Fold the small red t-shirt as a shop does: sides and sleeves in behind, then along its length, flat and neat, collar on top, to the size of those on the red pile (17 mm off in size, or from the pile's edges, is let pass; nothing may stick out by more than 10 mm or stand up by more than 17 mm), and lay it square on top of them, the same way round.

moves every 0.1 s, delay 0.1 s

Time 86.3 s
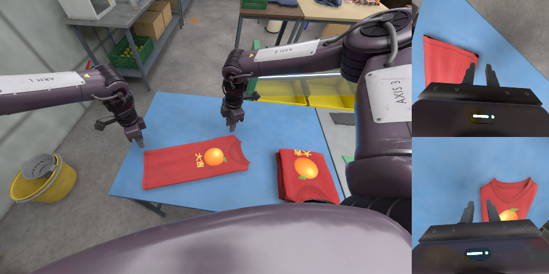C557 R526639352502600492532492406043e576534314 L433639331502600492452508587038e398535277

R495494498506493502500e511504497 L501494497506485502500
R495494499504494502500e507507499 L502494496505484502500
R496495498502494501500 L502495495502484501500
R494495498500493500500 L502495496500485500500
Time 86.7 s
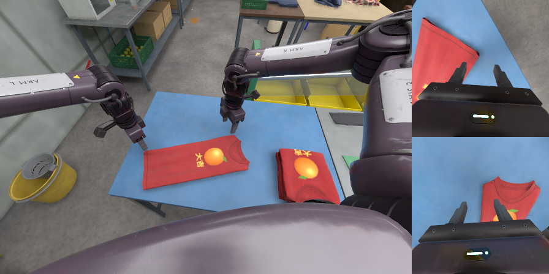C557 R524637352500600500542500409062e579534313 L433636330500600500432500573062e394535275

R493495498500493500500 L502496495500485500500
R492496498500493500500 L502496495500484500500
R492496497500493500500 L503496494500484500500
R491497497500494500500 L503497494500485500500
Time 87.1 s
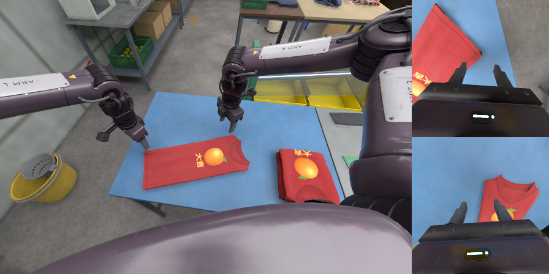C557 R521635351500600500552500414062e577533313 L434635328500600500416500555062e393536273

R491497497500494500500 L503498493500485500500
R490498497500493500500 L503498493500484500500
R489498497500493500500 L504498493500484500500
R489499497500493500500 L504499492500485500500
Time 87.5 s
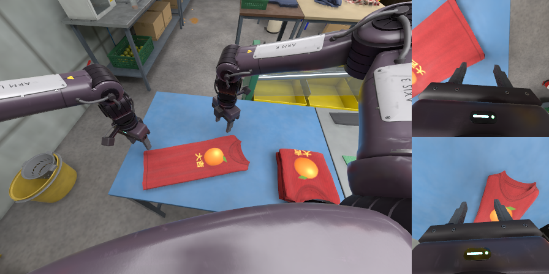C557 R516634350500600500560500420062e573533314 L436634326500600500405500533062e392537273

R489499496500494500500 L504500491500485500500
R492500497500496500500 L503499494500489500500
R497500498
hold
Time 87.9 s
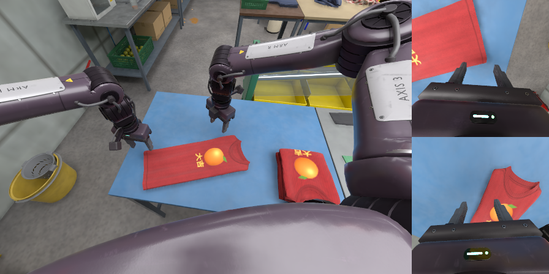C557 R512634349500600500566500425062e571532315 L437634323500600500401500515062e391538272

hold
hold
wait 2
L501500500
hold
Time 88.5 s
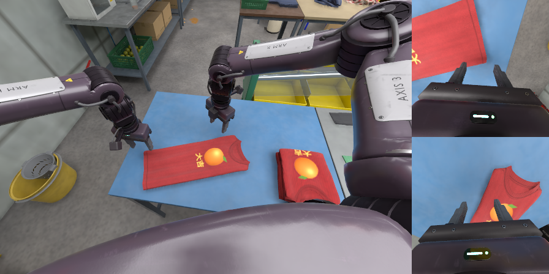C557 R512634349500600500566500425062e571532315 L437634323500600500401500515062e391538272

hold
L500499499
hold
R500499499
Re500508502
Re504515502
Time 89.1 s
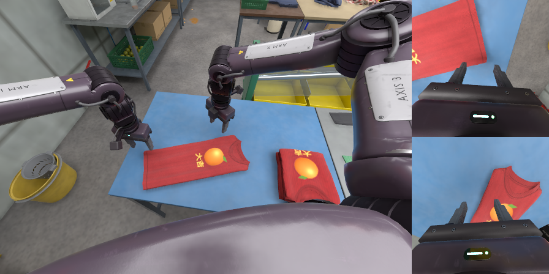C557 R512634349500600499566500425062e571534315 L437634324500600500401500515062e391538272

Re505520502 Le502498502
Re505520502
R500499500501497500500e500515502 L501499497500495500500
R500499500501493500500 L501500495500488500500
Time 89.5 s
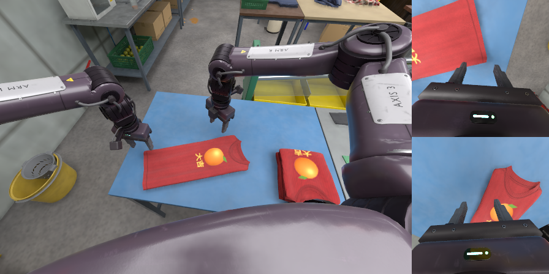C557 R512634349500600500567500426062e574541316 L437634323500600500401500512062e391538272

R500499501500493500500 L501499494500485500500
R500500501500494500500 L501499493500484500500
R499500501500494500500 L502500493500483500500e500500500
R500499501500494500500 L502500493500483500500e501494500
